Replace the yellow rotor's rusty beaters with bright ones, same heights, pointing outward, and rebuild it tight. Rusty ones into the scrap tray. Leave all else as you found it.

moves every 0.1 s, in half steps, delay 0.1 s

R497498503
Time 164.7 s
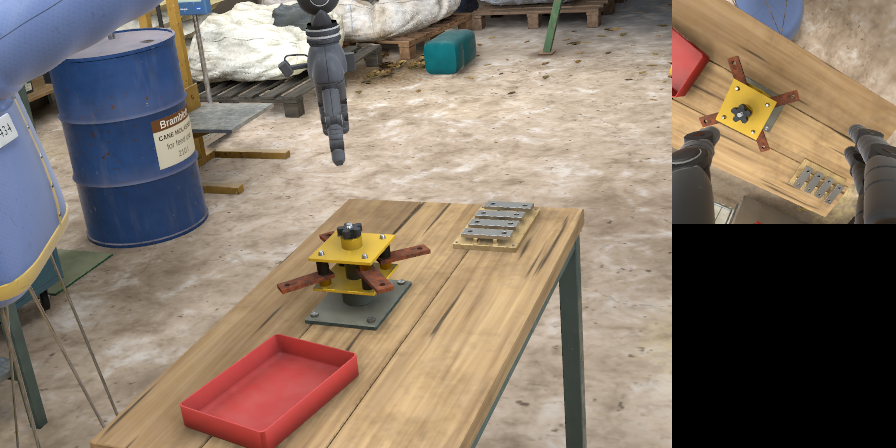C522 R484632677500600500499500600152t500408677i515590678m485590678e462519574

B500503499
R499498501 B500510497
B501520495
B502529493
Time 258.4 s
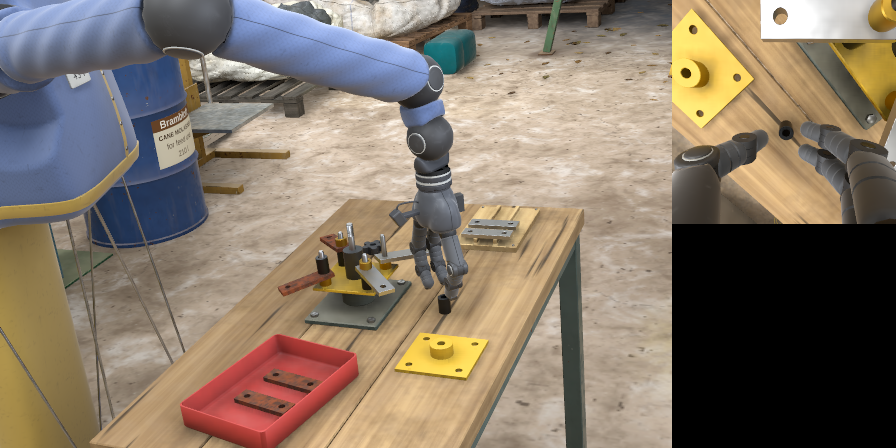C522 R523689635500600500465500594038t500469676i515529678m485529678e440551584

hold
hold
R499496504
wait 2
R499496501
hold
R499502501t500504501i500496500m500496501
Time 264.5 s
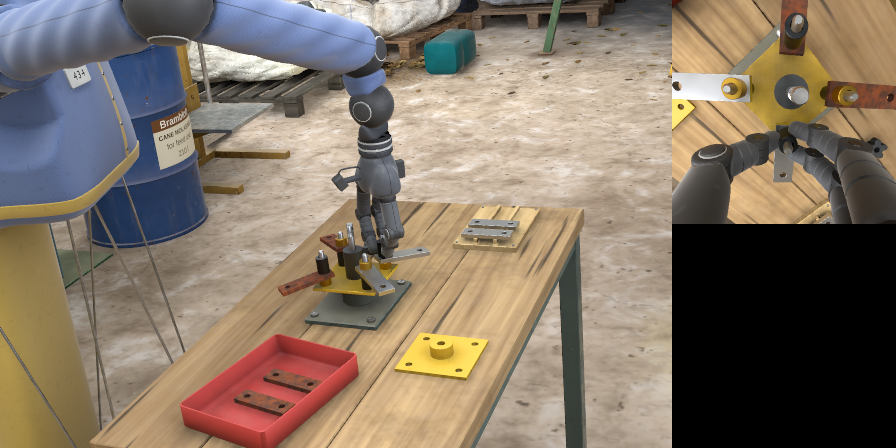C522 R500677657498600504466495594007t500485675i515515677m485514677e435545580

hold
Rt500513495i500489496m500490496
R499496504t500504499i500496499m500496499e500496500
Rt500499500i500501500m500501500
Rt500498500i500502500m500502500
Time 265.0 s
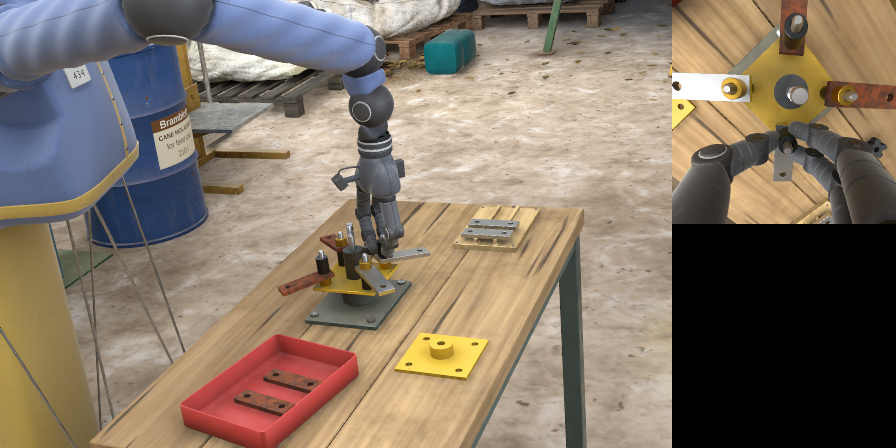C522 R500677657498600505466495594008t500484675i515515677m485514677e435545580

R499496501t500497500i500503500m500504500
R499496501t500497500i500504500m500504500
Rt500492500i500508500m500509500
hold
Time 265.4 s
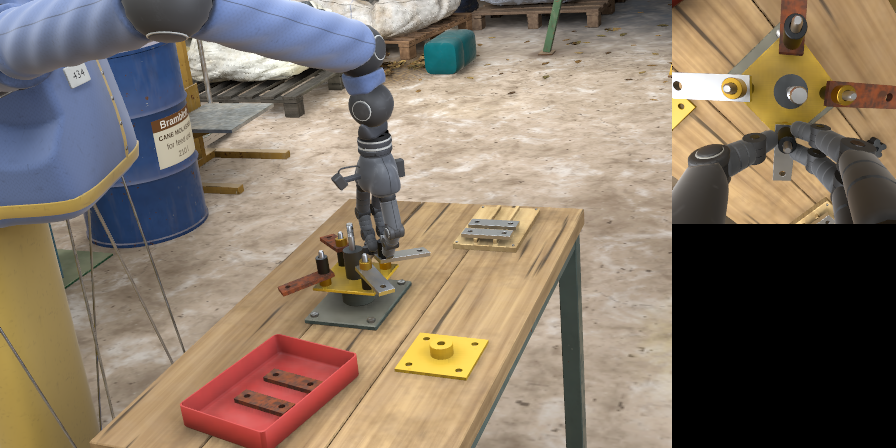C522 R500677657498600505466495594015t500481676i515518677m485518677e435544580

Rt500495501i500505501m500505501
R497488503500498500500
R496470504500494500500
R490452507499480499500
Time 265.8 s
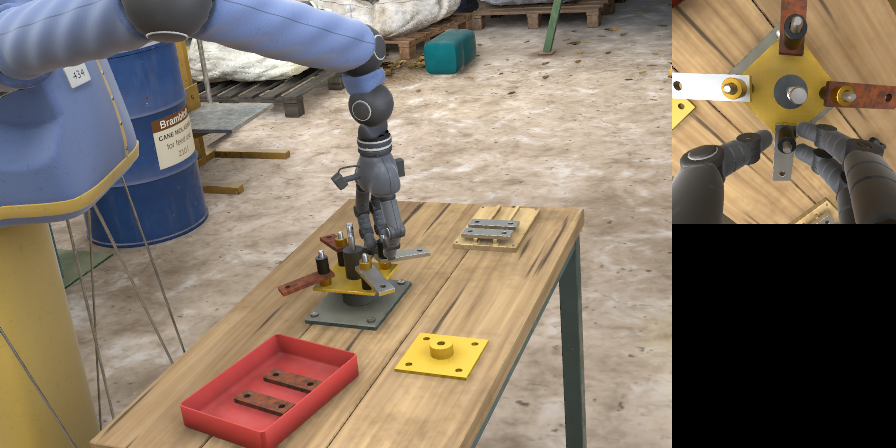C522 R499676657498600505464495593028t500474677i515525678m485525678e435543580

R480438514499454499500
R470438518499432499500e489450508
R465452521497418500500e494446517
R460468523497410500500e496456516
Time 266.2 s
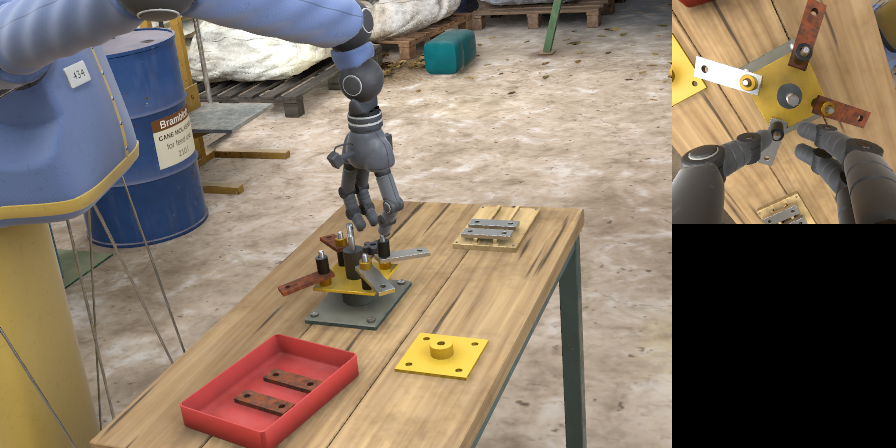C522 R496665659498600503437496578028t500474677i515525678m485525678e433535581

R459484524499406499500e497470511
R459496524500406497500e499480510
R459510524500406497500e503488511
R463524520499414499500
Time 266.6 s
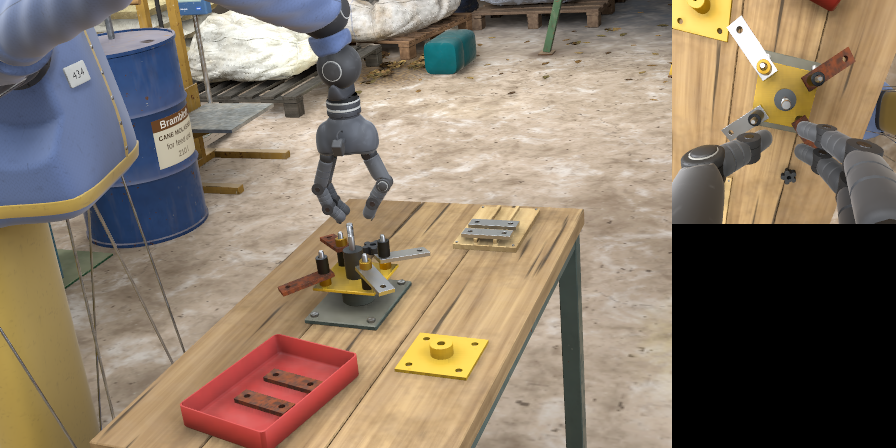C522 R486662664499600500401499510028t500474677i515525678m485525678e432526585

R470542518499430499500
R479552513501454499500
R490544507501480499500
R496528501500496500500e507540487
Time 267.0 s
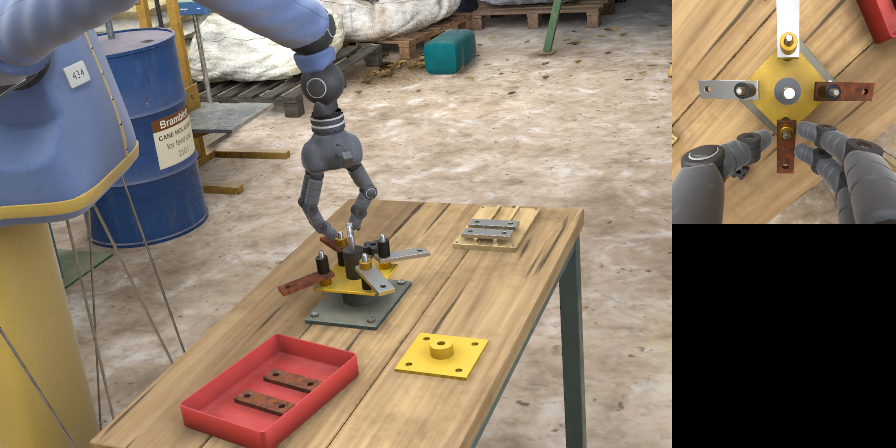C522 R481671667500600500406500466028t500474677i515525678m485525678e435530586

R499512501
hold
hold
Rt500503500i500496500m500496500
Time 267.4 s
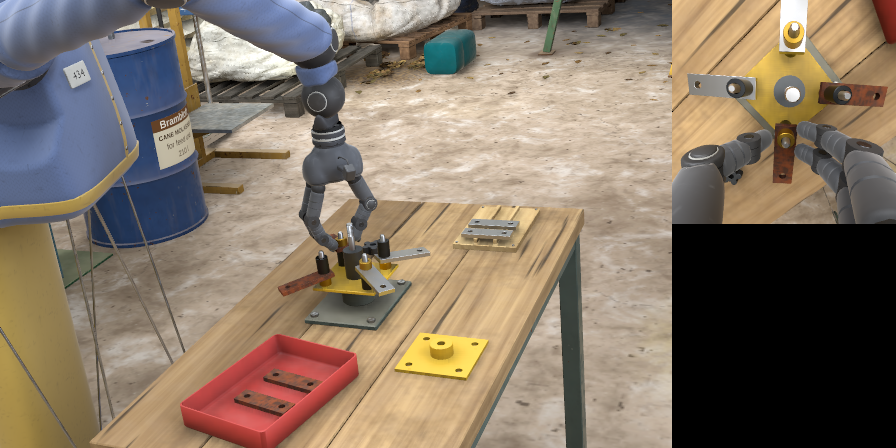C522 R481674667500600500406500465028t500474677i515525678m485525678e436534585

Rt500511500i500488500m500488500
R500496503t500505499i500496499m500496499
Rt500502500i500498500m500498500
R500498503t500502499i500497499m500498499
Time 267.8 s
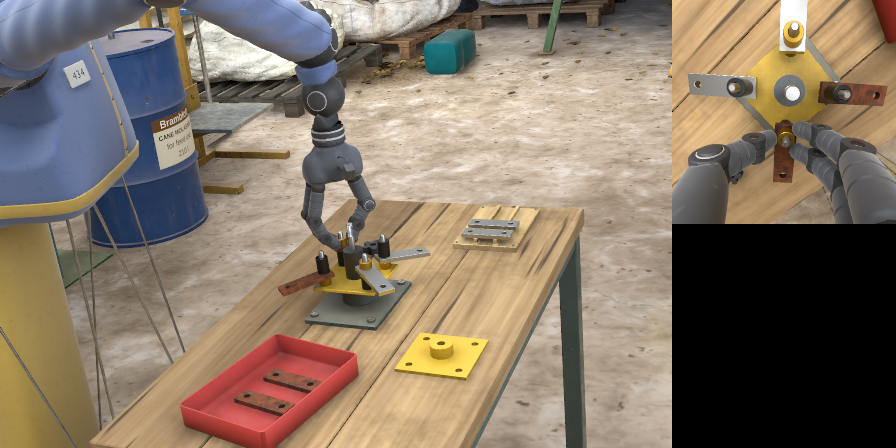C522 R481674667500600500406500466016t500481676i515520678m485518678e436534585

Rt500510497i500490498m500491498
Rt500518493i500484495m500485495
Rt500520491i500481493m500483494
R500496503i500481492m500487494
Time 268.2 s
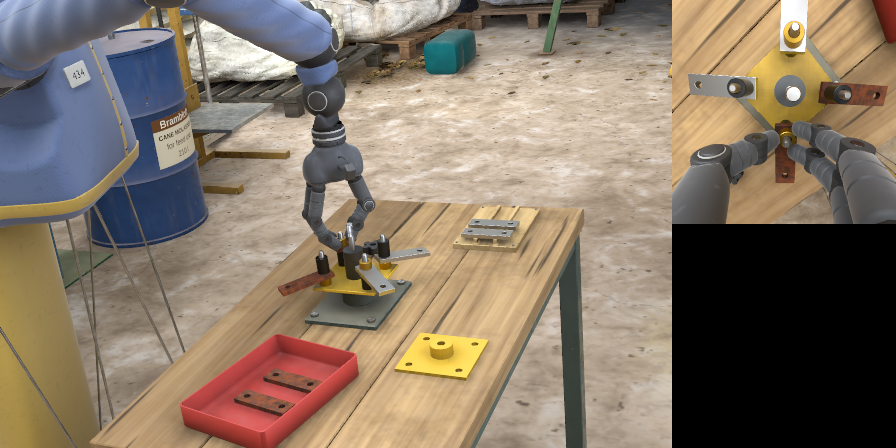C522 R481674667500600500406500466010t500484676i515519679m485513677e436534585

R499482501i500480492m500488495
R499464501t500518492m500489496
R499444501i500483493m500490496
R494436503e477468492
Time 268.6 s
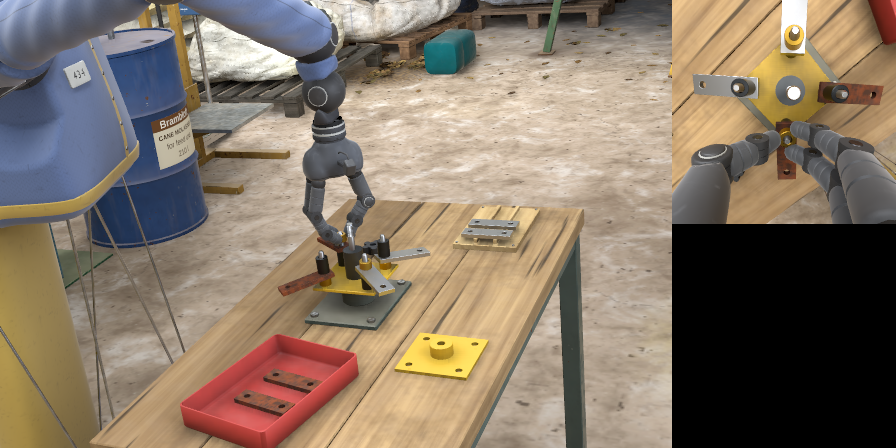C522 R481671667500600500406500466007t500485675i515517678m485512677e435532585

R467444507t500515493i500485494m500491496e475466492
R435462511500500503500t500511496i500489496m500494498e475476489
R410496514499500504500i500488496e484498484
R395530514497500506500t500513494i500486494m500492497e499520487
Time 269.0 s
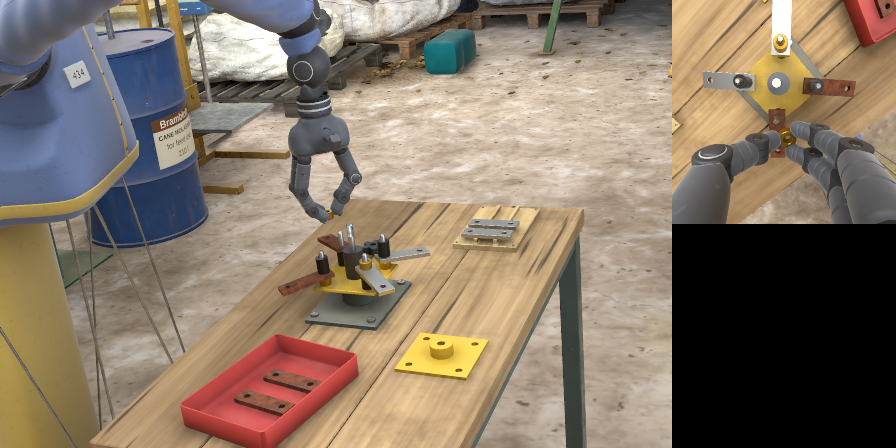C522 R474660668500600500406500466008t500485675i515517678m485512677e429524583

R401564514t500511496i500489496m500495498e514544491
R417586513500500506500e524562496
R439602510t500510496e533578501
R459610507500500503500t500512495i500488496m500493498
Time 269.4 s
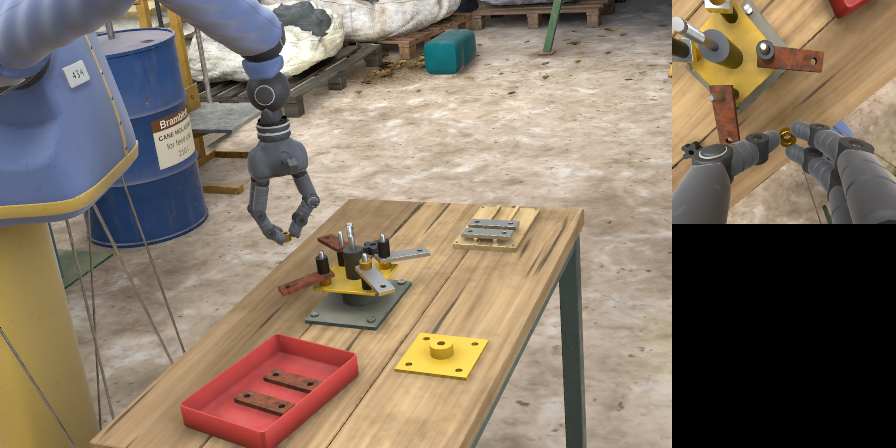C522 R454672670497600499406496465008t500484676i515517678m485513677e432532582

R476598504t500513494i500487495m500492497e524606490
R489576503t500515493i500486494m500491496e511600486
R493550501e503568489
R496530501t500514494m500492497e501534496
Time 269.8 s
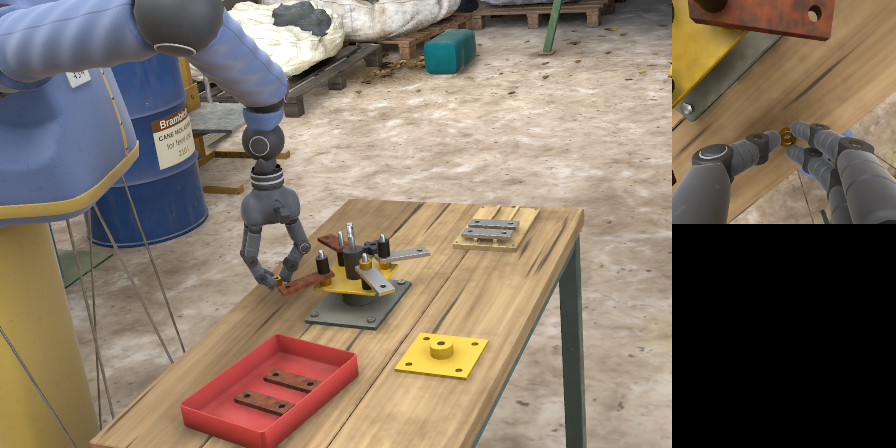C522 R448696671495600498406495466008t500485675i515517678m485513677e439555581

R497512503t500512495i500487495m500493498e500516500
R500502503t500509496i500489496m500496498
Rm500495498
hold
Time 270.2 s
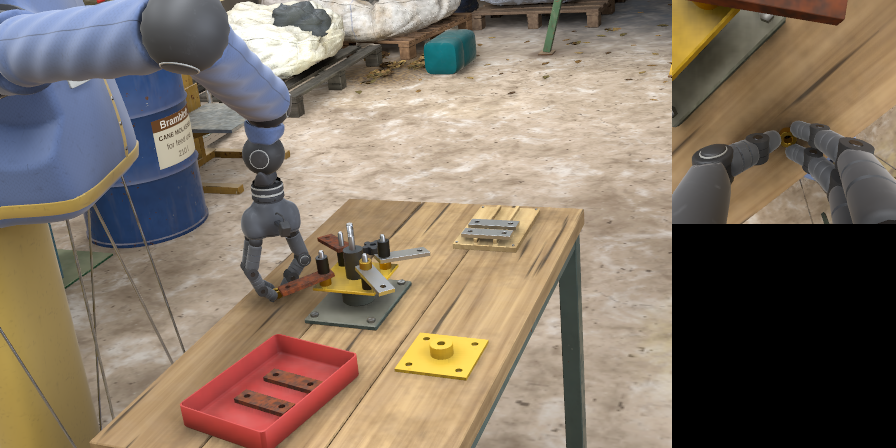C522 R447698671495600499406495465008t500485675i515517678m485513677e439556581

Rt500510496
hold
hold
R499498501
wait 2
Rt500506498i500494498m500497499
R499496501t500501500i500499500m500499500
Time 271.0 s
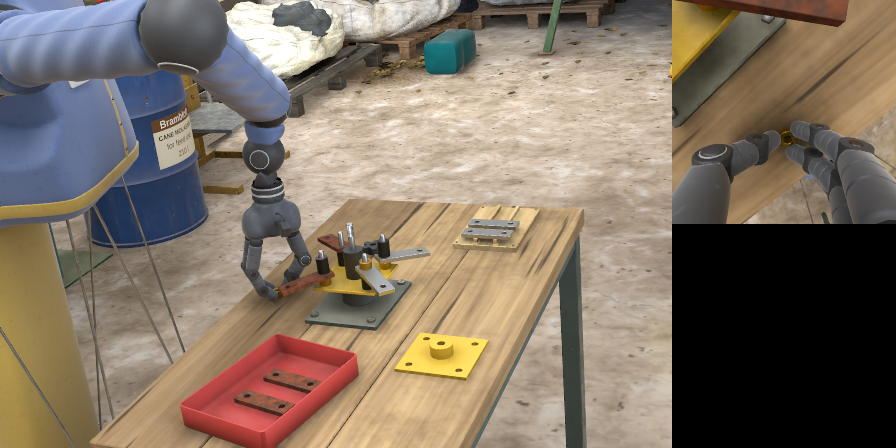C522 R448698671495600499406495466008t500484675i515517678m485513677e439556581

Rt500499500i500501500m500501500
Rt500497500i500502500m500503500
Rt500496500i500503500m500504500
Rt500492500i500507499m500509500
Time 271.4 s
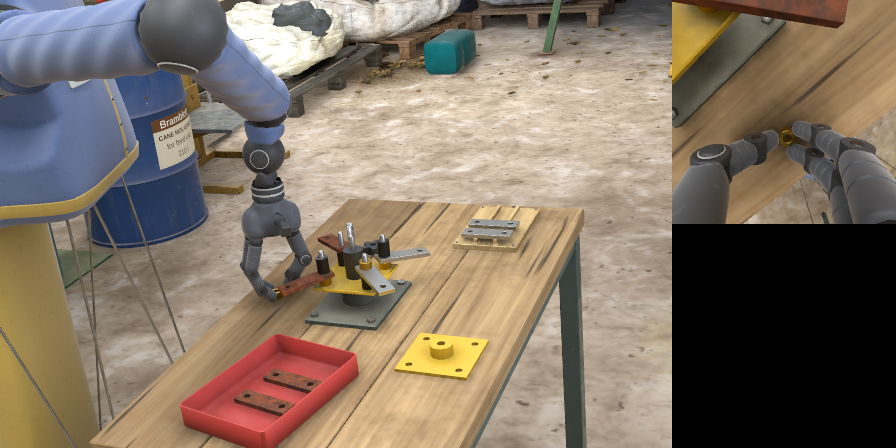C522 R448698671495600499406495466013t500482676i515520679m485515677e439556581

Rt500485500i500512499m500515500
Rt500485500
Rt500487500i500507500m500509501
Rt500491500
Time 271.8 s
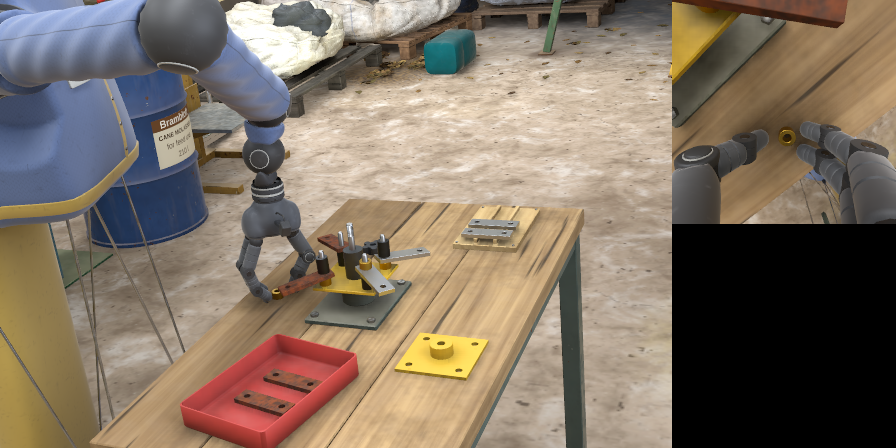C522 R448698671495600499406495466042t500466676i515531678m485529677e439556581

R500490503t500494501
R500474503t500497501m500501500
R506446503499500499500t500503501
R514416506t500506500
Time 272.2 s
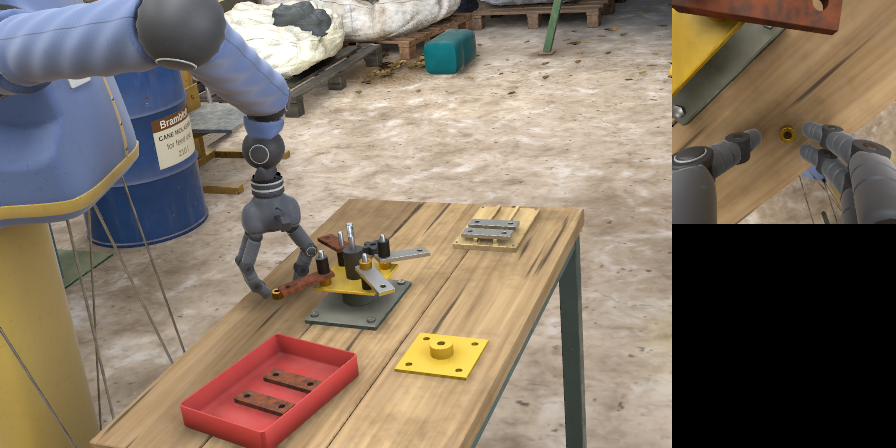C522 R448693671496600498406496466047t500461677i515531678m485531678e438552580

R533400510496500499500e487426507
R555402513494500497500e497422523
R581422515492500494500e511436537
R599450517490500493500e526460545
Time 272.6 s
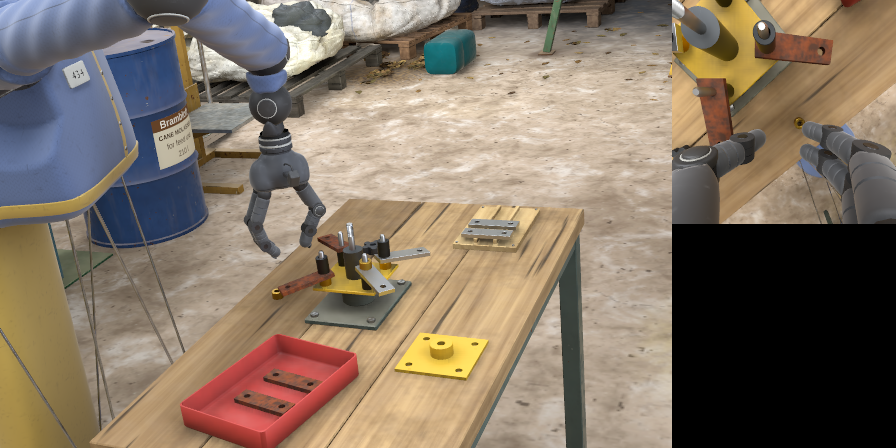C522 R460673673499600495406497466043t500466677i515531678m485531678e437536585

R596486517492498492500e534490545
R574522514493498493500e537516537
R542542508e530530524
R516538504
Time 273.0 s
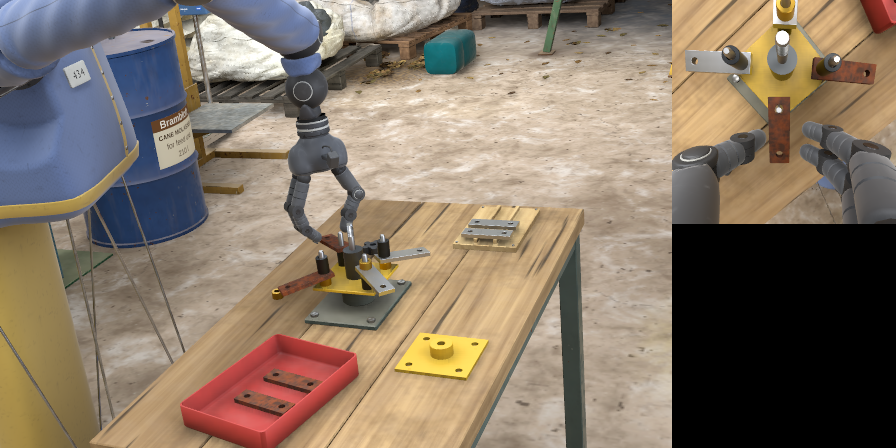C522 R477676675502600490406499465043t500466677i515531678m485531678e445537595

R500524503
R496510501
hold
hold
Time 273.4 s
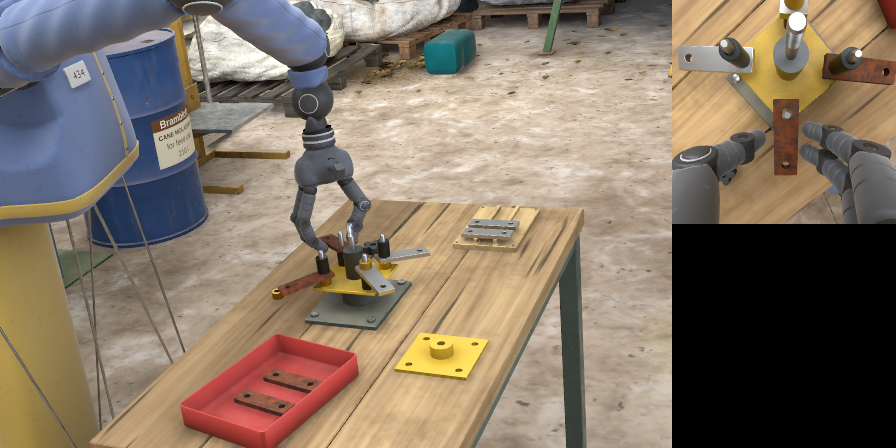C522 R477679675503599490406500465043t500466677i515531678m485531678e446539595

hold
Rt500508500i500492500m500492500
Rt500512500i500488500m500488500
Rt500512500i500488500m500488500
Rt500503499i500498499m500498499
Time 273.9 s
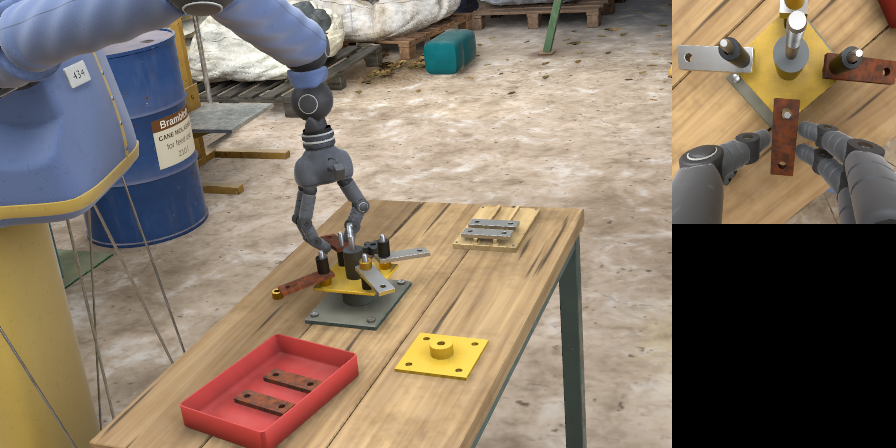C522 R477679675503599490406500465027t500475677i515524679m485524679e446539595

Rt500509496i500494497m500494497
Rt500517493i500488495m500488495
Rt500520491i500484494m500484494
R497496503
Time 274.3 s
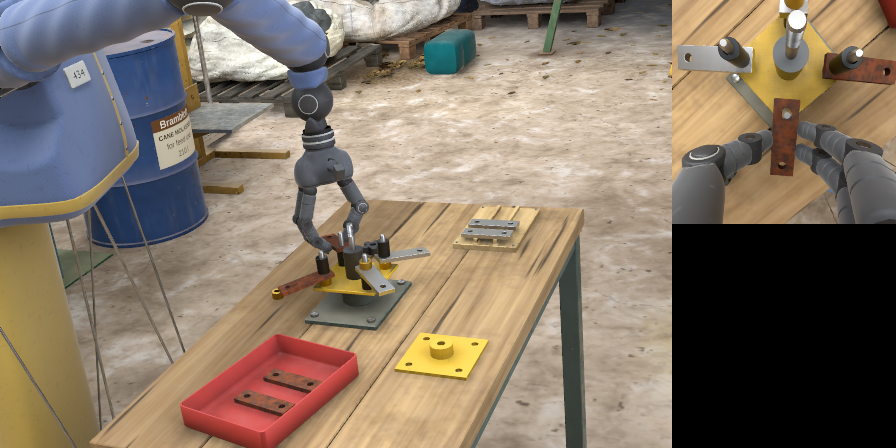C522 R477679675503599490406500465025t500476676i515524678m485523678e446540595

R497494503503500500500t500519493i500483495m500483495
R499488501508500503500
R499482499511500506500
R500476497514500506500
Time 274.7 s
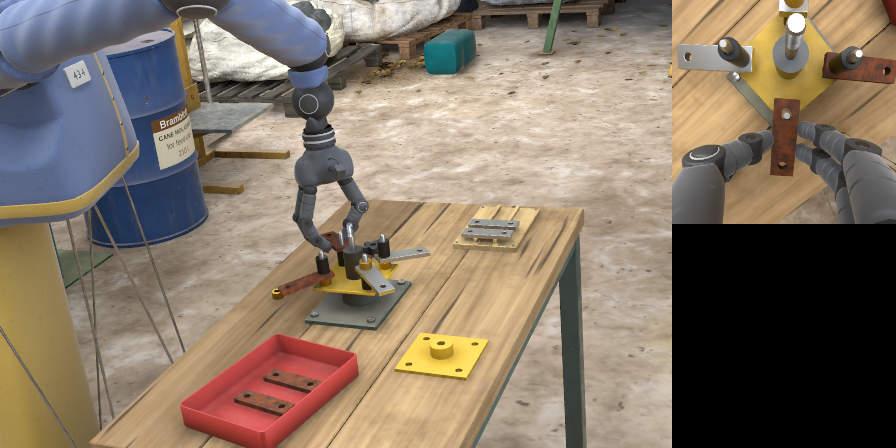C522 R477678675501600496406499465024t500476676i515523678m485523678e443540590

R500464500510500504500
R500446500506500503500
R500430500e475460489
R497422497e472454489
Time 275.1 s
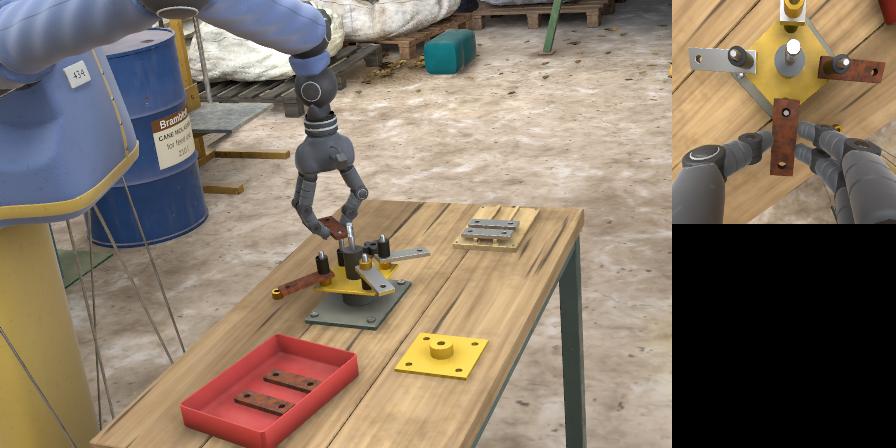C522 R477668675499600501406499465024t500476676i515523678m485523678e437535585

R491418477499496499500e458454475
R483418443499488499500e432458452
R476428414500482500500e412466435
R472448395499480501500
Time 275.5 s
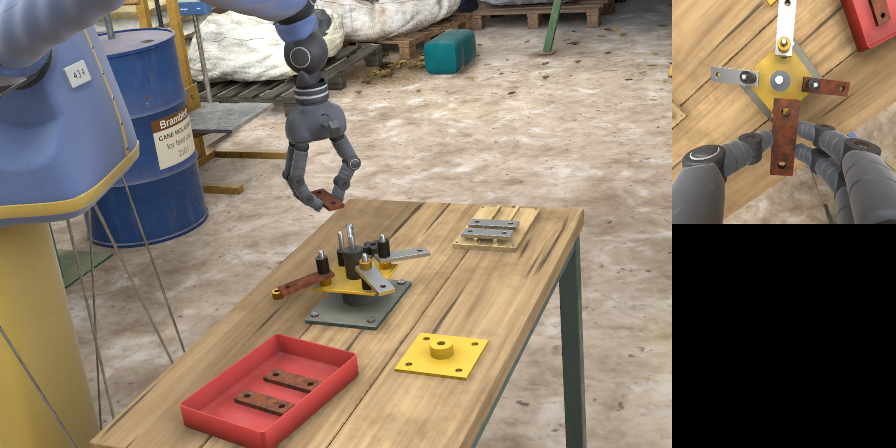C522 R474651663500600501409500458024t500476676i515523678m485523678e423525576

R469468390499478501500
R469482387499478501500e404514427
R469494387499478501500e404520429
R467502385497478500500e405524436
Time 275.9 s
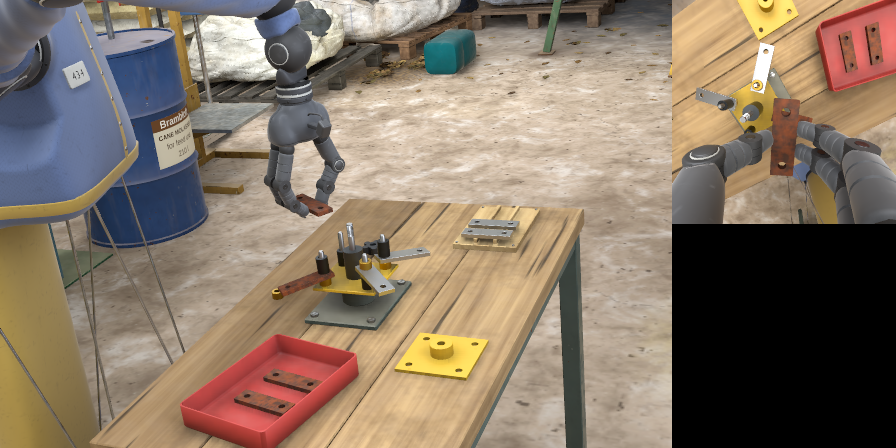C522 R469647641499600501416500445024t500476676i515523678m485523678e407526563

R469514387497478500500e409534441
R469522387497478500500e409540444
R469536390497478500500e418550449
R472546395499480499500e424550458
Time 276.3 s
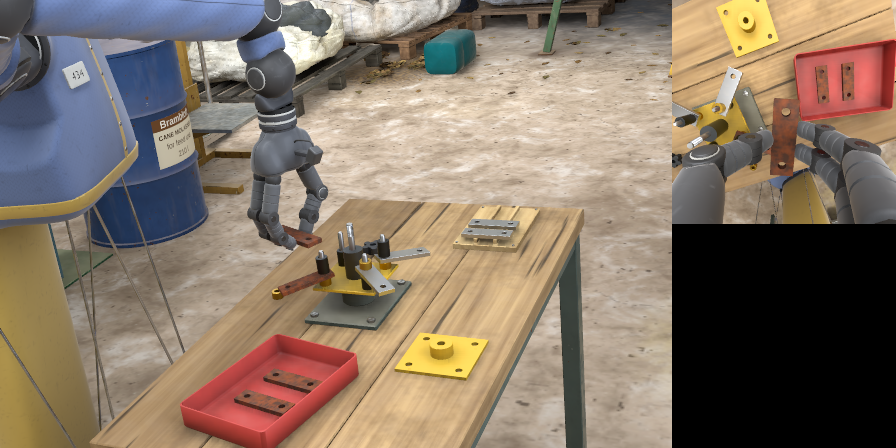C522 R462652612500600501428500430024t500476676i515523678m485523678e382536547

R473560402497480500500
R476574411497482500500
R480590426497486500500
R483600446499490499500e483552486
